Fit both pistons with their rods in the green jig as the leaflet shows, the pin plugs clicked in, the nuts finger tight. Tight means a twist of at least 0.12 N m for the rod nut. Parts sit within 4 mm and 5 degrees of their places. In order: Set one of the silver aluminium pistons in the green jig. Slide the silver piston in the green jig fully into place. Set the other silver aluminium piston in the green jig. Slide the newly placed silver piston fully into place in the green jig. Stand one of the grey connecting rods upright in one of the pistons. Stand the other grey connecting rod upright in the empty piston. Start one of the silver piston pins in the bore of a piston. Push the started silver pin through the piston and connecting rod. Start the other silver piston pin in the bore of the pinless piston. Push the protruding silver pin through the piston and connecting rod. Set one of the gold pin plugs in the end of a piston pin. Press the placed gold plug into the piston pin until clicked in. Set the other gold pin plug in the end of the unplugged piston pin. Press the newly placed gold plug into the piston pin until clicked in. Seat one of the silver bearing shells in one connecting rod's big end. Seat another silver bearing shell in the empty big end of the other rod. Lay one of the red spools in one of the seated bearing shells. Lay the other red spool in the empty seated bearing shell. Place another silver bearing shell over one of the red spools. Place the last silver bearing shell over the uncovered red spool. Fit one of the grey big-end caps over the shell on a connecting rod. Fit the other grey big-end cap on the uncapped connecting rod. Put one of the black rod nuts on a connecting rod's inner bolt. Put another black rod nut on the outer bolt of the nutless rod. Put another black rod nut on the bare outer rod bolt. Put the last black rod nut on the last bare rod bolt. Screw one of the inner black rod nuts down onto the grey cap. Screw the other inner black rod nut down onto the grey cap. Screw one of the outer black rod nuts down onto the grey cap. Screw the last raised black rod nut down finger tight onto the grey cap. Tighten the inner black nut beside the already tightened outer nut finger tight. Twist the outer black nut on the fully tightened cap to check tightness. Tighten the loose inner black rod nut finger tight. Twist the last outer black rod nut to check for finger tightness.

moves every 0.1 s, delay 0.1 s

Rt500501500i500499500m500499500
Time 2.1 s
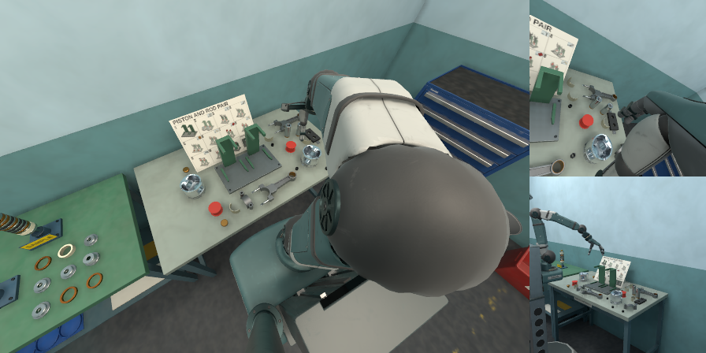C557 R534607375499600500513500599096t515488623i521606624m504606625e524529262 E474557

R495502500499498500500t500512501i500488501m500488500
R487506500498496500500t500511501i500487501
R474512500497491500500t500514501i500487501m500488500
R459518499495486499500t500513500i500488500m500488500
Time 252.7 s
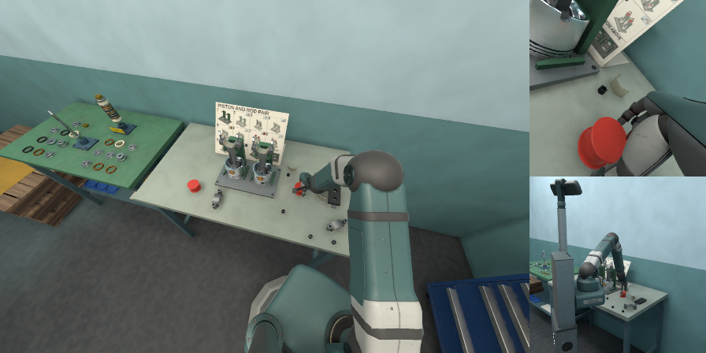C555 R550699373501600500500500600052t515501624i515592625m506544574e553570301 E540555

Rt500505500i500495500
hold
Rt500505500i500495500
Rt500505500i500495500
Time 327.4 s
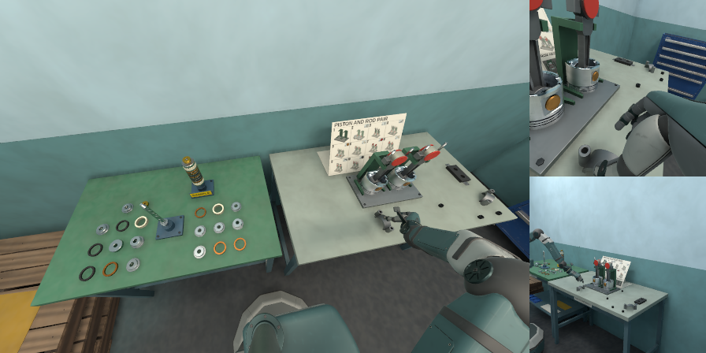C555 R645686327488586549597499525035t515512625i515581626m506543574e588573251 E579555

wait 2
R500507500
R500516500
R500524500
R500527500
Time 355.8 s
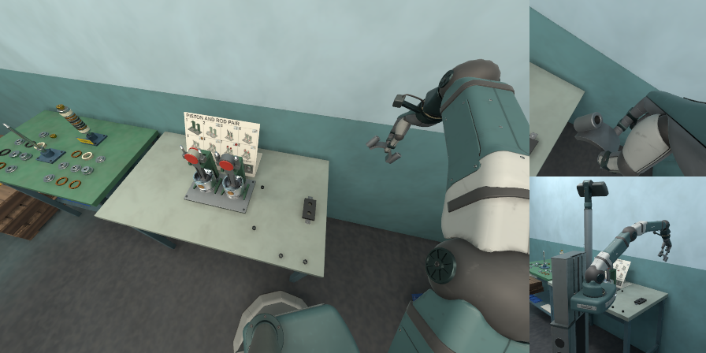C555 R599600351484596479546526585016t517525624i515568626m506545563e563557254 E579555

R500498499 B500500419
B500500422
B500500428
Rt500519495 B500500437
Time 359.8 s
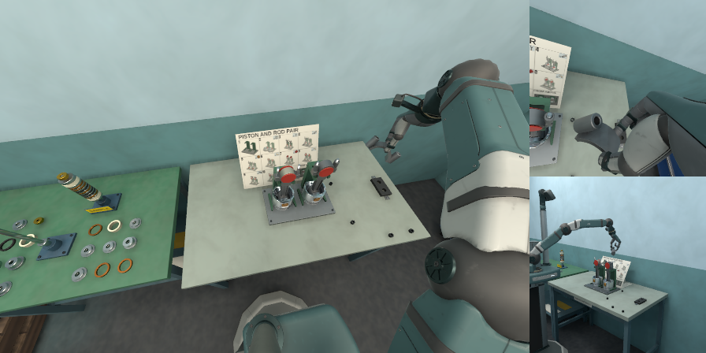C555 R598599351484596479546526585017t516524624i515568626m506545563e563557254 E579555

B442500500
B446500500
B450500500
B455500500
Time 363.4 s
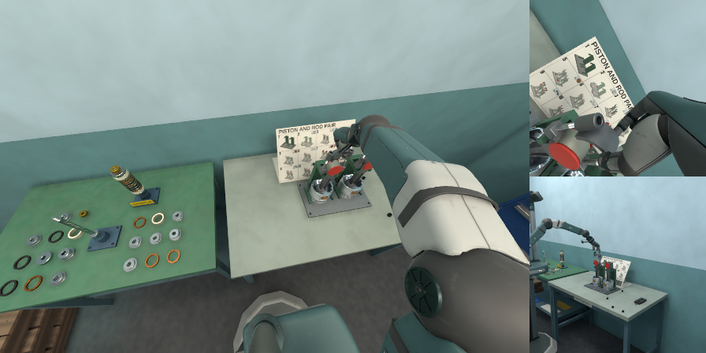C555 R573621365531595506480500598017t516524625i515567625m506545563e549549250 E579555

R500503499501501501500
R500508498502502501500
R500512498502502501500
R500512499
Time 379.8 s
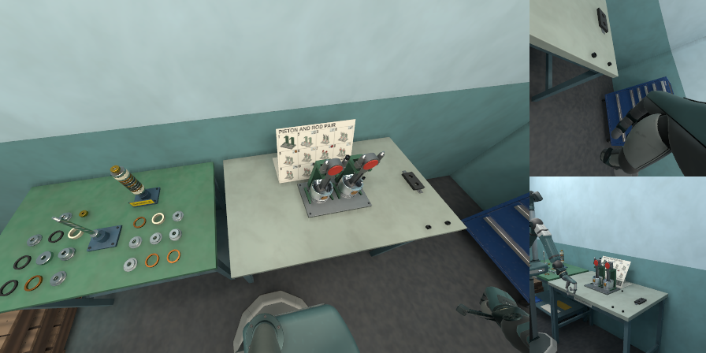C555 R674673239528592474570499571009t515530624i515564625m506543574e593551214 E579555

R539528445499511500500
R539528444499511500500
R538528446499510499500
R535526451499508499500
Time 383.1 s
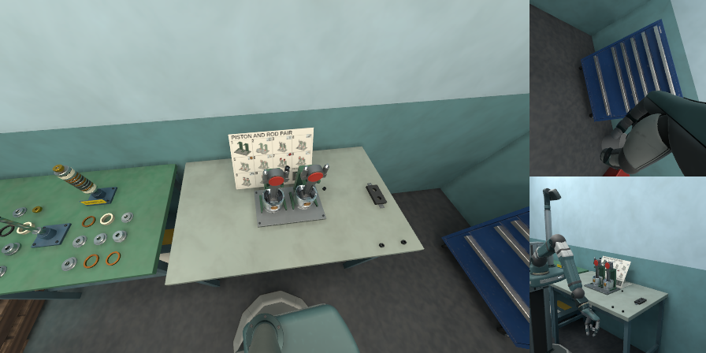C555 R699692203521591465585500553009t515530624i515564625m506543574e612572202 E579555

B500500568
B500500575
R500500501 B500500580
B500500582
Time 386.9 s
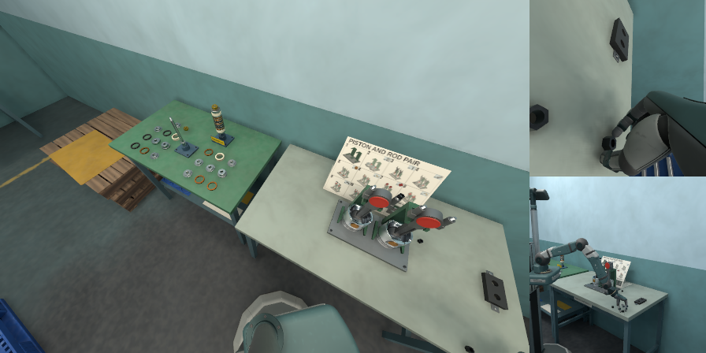C555 R699705203522591465585500553012t514528624i515567626m506543574e618582200 E579555

Ri501494500
Rt500505500i501493500
Rt500504500i501492499
Rt500505500i501491499
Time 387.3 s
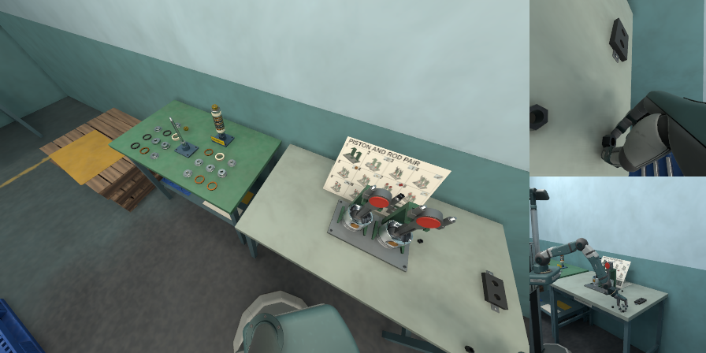C555 R700705203522591465585500553005t515533625i515563627m506543574e618582200 E579555

Rt500504499i501492498
Rt501510497i502487496m500500498
Rt502516494i503482493m500500497
Rt502517494m500500497
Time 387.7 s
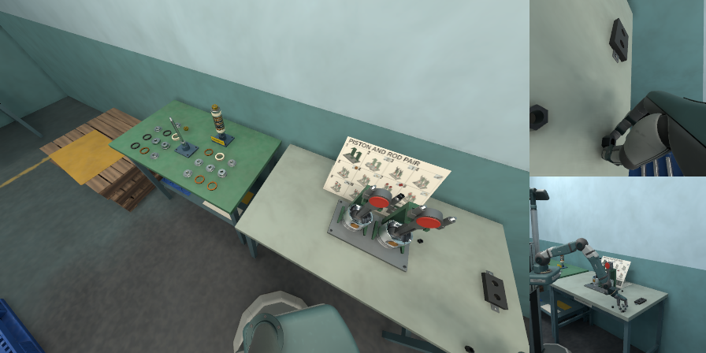C555 R700705203522591465585500553004t515533625i515561626m506543573e617582200 E579555

Rt502518494i503481494m500500497
Rm500500497
Rt502517494m500500497
Ri503481493m500500497
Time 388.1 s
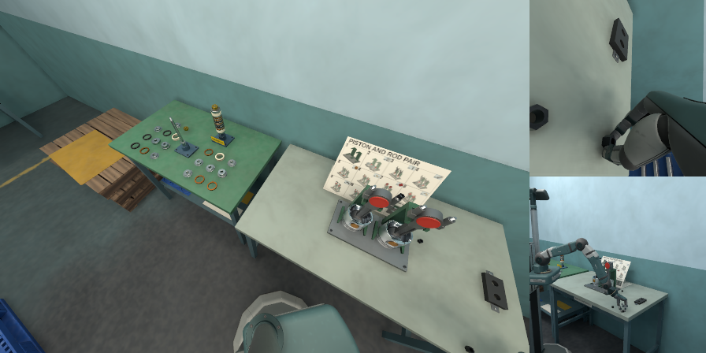C555 R700705203522591465585500553003t515534625i515560627m506544569e618582200 E579555

R499501499
R499495499m500500497
R499485500
R498471504t502515495i503485494m500500497
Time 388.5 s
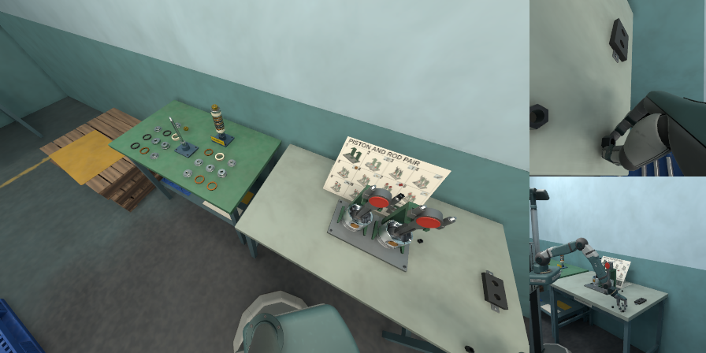C555 R699703203521591465585500553003t515533625i515560626m506544566e616580200 E579555

R495461511500498500500t501510497i502489496m500500497
R489458523500496500500t501509497i501491497m500501498
R484460534500494501500t501510497
R480463541500492501500
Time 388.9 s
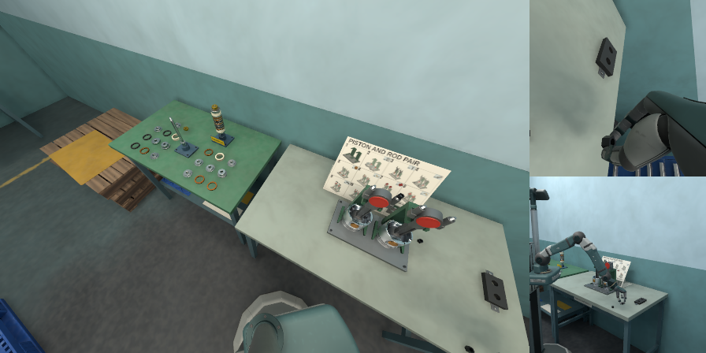C555 R695687211523591467582500557004t515533625i515560626m506545563e609567204 E579555

R479465544500492500500t502512497i502489497
R479465545500491500500t502514496i502488496
R479465546500491501500t502515496i503486496
R478465546500491501500t501516495i502484495m500500499
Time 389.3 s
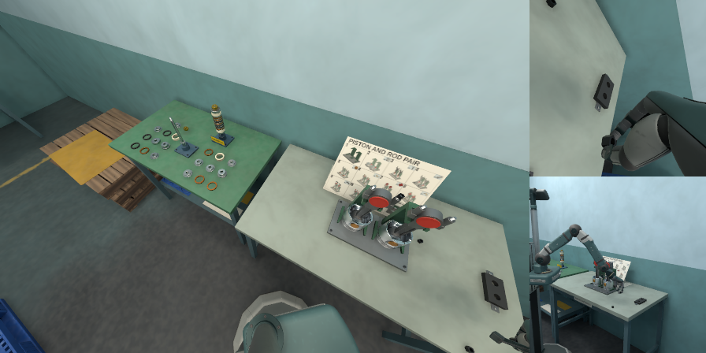C555 R687673229527591469574500567004t515534624i516560626m506545563e599555210 E579555

R478466546501491500500t502517495i503482494
R478466546501491500500t502517494i503481493
R479465546500491501500i503481493
R479465547500491501500
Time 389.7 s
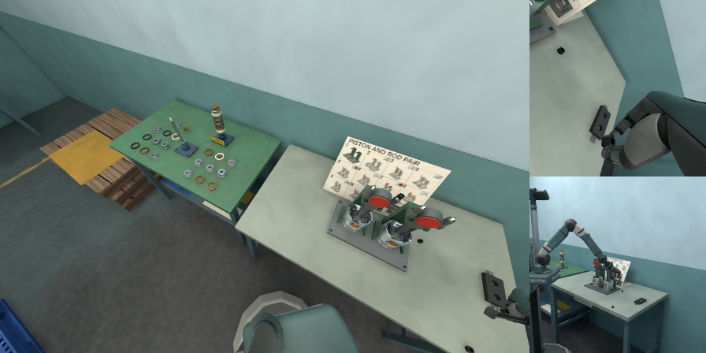C555 R678658247531591473565500576003t515534625i517560626m506545562e588547215 E579555

R478465547500491500500
R478466546500491500500
R478466546500491500500
R478466546500491501500t502516495i503483494
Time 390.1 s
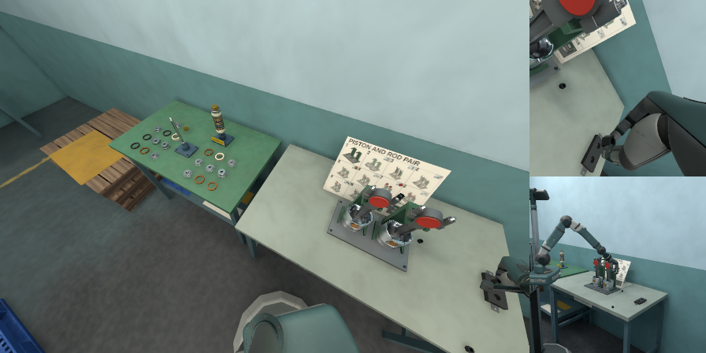C555 R670644266534591478554500584003t515534625i515560626m506545562e578541217 E579555

R477466547500491501500t502514496i503485495
R478466547501491500500t501513496i502487495
R477467548501491500500t501512496i501488496
R477469548500490500500t501510497i501490497
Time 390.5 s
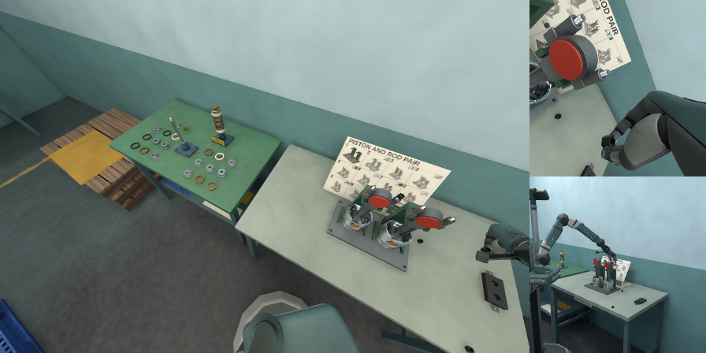C555 R661630285536592483543500590004t515534625i515560626m506545562e571538220 E579555

R477472548500491500500i501490497
R480481542500492500500m500500501
R483493534500494501500
R490506520
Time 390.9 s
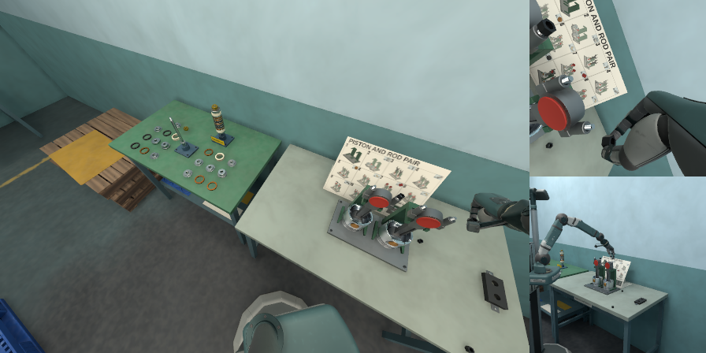C555 R653622301537592487532501595004t515534625i515561626m506545563e568539224 E579555

R495514509501499500500
R498512501
hold
R500500500
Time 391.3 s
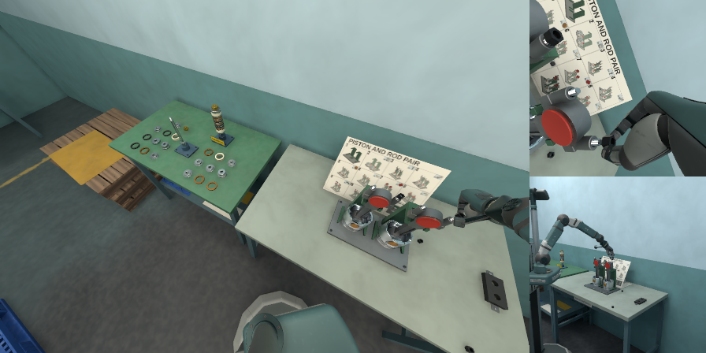C555 R652626304537592488531500595004t515534625i515561626m506545563e569540226 E579555

hold
R500501500
R500503499
R499506499
R500508499
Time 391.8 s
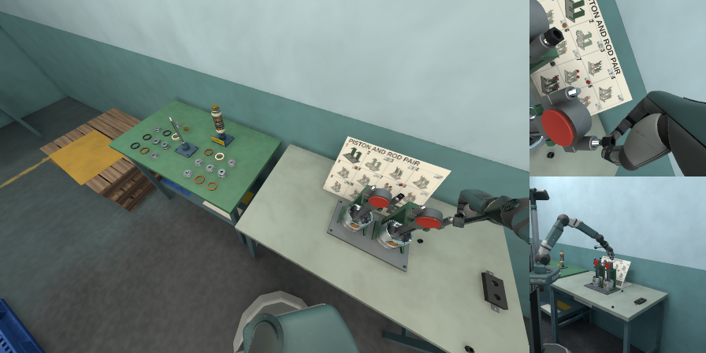C555 R652627304537592488531500595004t515534625i515561626m506545563e569540226 E579555

R500508500
R500506500501500499500
R499505500
hold
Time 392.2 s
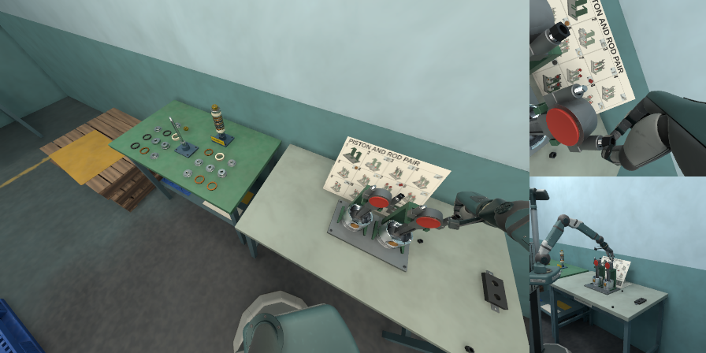C555 R652630304538592488531499595004t515534625i515561626m506545563e570540226 E579555

R500502500
Rt501511497i502488497
Rt501513496i502487496
Rt501510497i502489497
Rt501503499i501496499
Rt500499500i500501500
Rt500497500i499503500
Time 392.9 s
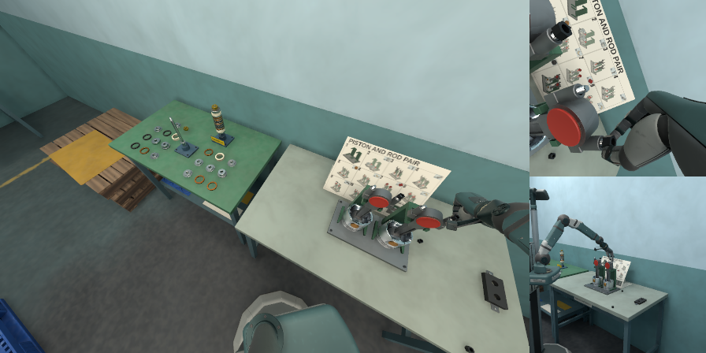C555 R652630304538592489531499595005t515533625i516561627m506545563e570540226 E579555

Rt500495500i499505500
Rt500496500
Rt500499500i500503499m500500502
Ri500500499
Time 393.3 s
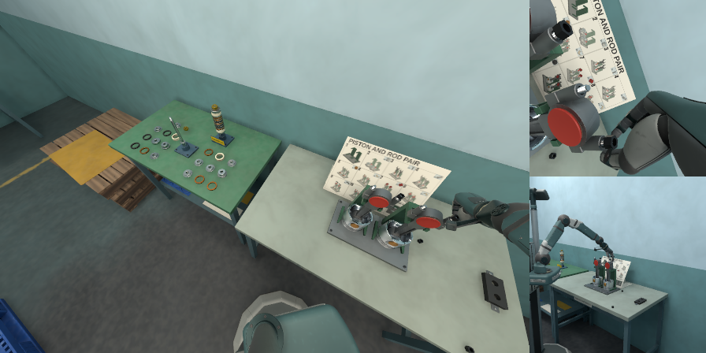C555 R652631304538592489531499595012t515529625i515566626m506545564e570541226 E579555

R500499500i500499499m500499507
R500496500m500499504
R500492500i500499500
R500490500i500499500m500500502
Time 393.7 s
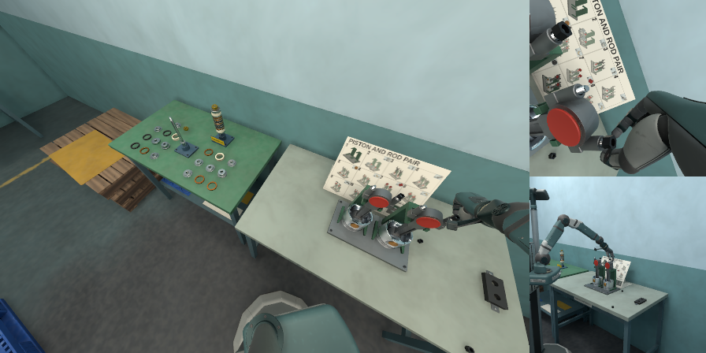C555 R652629304538592489531499595010t515529625i515565625m506543569e569540226 E579555

R500490500
R500494499i500499500m500500502
Rm500500502
Rm500500502
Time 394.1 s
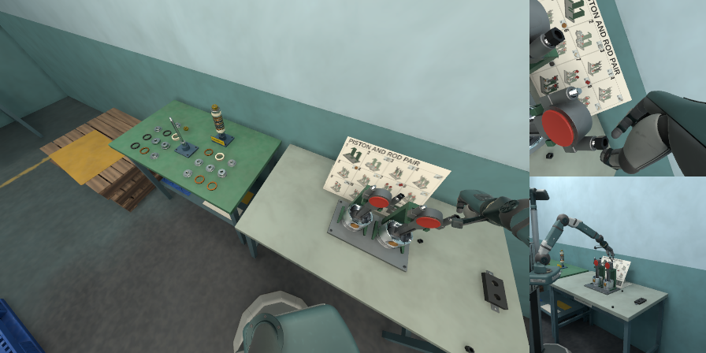C555 R652627303538592489531499595010t515529625i515565626m507543571e569540225 E579555

Rm500500502
R500498500t500495500i500505500m500500502
R501492498t500494500i500506500m500500502
R504485493500502500500
R511485476502505498500
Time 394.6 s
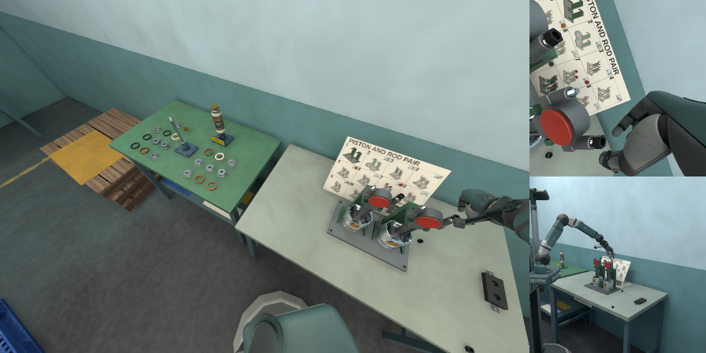C555 R652624302538592488532499595017t515524625i515570626m507543574e568539224 E579555

R518491459503508497500
R521509447503510497500
R521527442501511498500
R518542443499510499500
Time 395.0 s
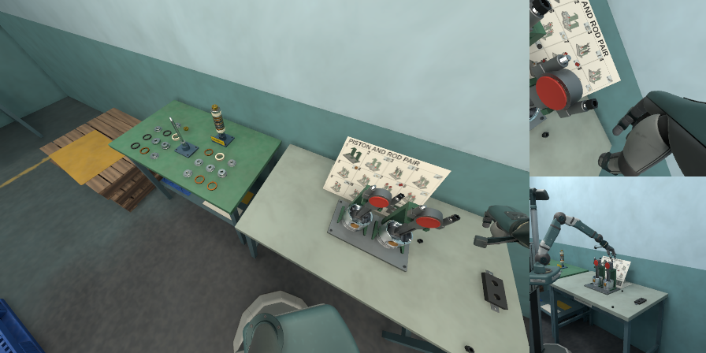C555 R660626284540591487544494590018t515524625i515570626m507543574e567536217 E579555

R516547444498509499500
R515550445498509499500
R515550446498509499500
R514551447498509500500
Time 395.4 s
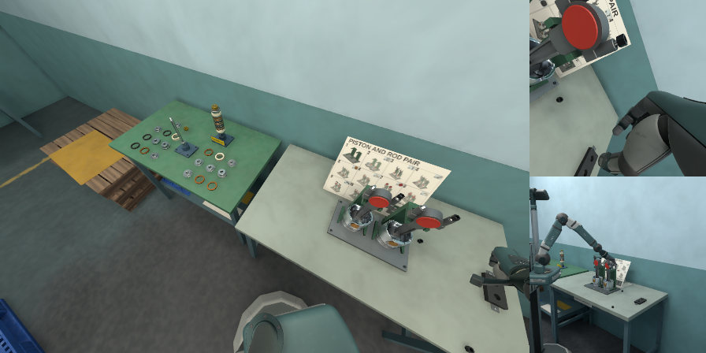C555 R665644264539590481554495584018t515524625i515570626m507543574e572538216 E579555

R514552447498509500500
R513552448498509500500
R513552448498509500500
R513551448498509500500
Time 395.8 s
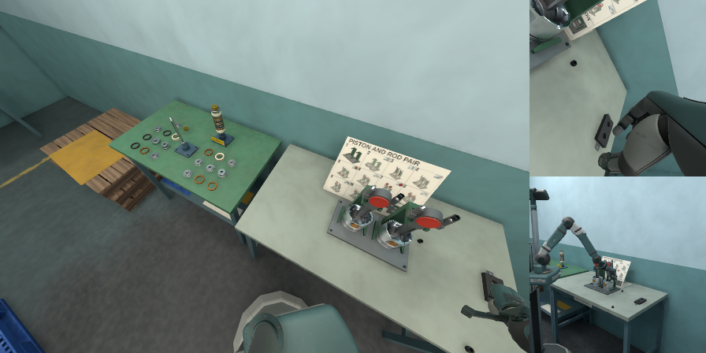C555 R671667241535590473565497576018t515524625i515570626m507543574e589547214 E579555

R513551448498509500500
R512547452498508500500
R511541459498507500500
R508530469498505501500
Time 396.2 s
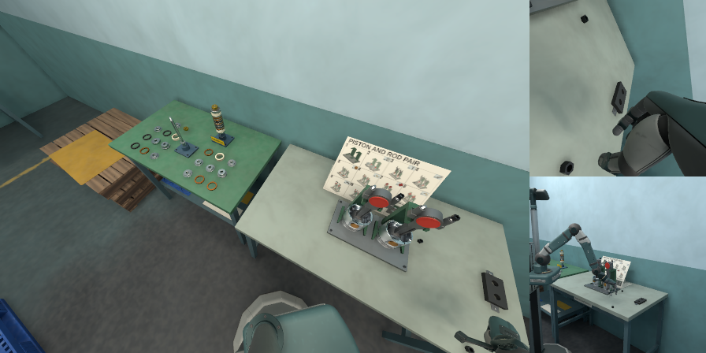C555 R675687222531589467573499568018t515524625i515570626m507543574e602559209 E579555

R505520479499503500500
R502510489
hold
R500499499500500500500
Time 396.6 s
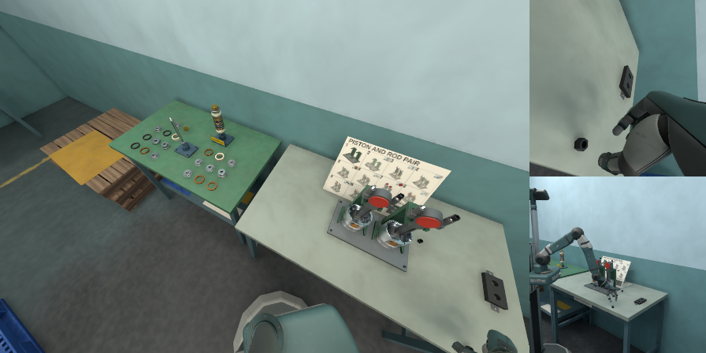C555 R677692216530589465575500566018t515524625i515570626m507543574e606563207 E579555

R500499499
R500500499501501500500
R501500499503504501500
R501499499507508503500
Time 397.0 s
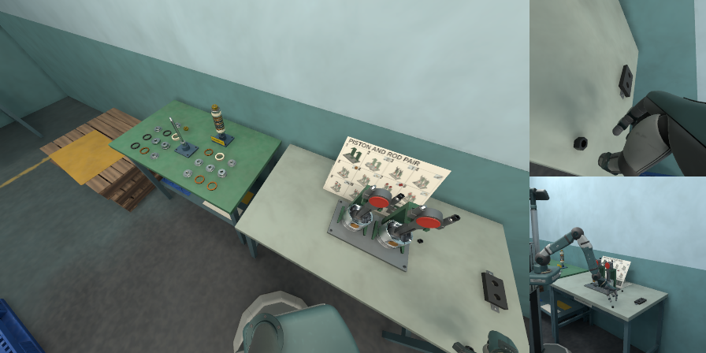C555 R676692216529590466577499564018t515524625i515570626m507543574e606563207 E579555

R501498498513515505500
R501499497518522507500
R502499495523529508500
R502499494526533508500
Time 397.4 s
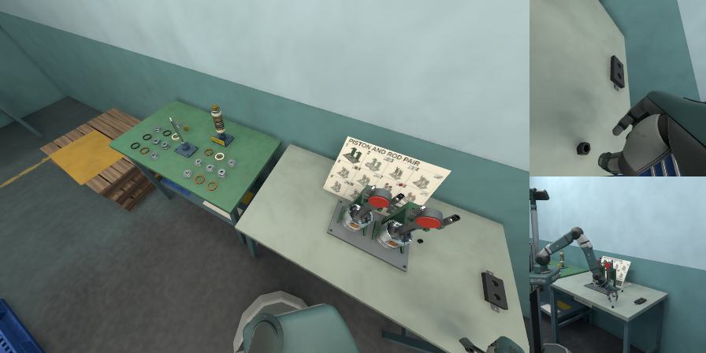C555 R676692216513598482592495538018t515524625i515570626m507543574e606562205 E579555

R501499494524532508500
R500499495520528507500
R500500496515521505500
R500500497510514503500
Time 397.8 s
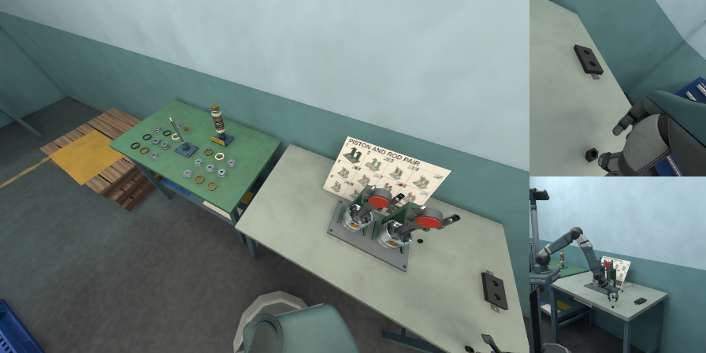C555 R676692215502600509600499498018t515524625i515570626m507543574e606562203 E579555

R500500498505507501500
hold
R500500500500500500500
hold
R500501500
R500508500
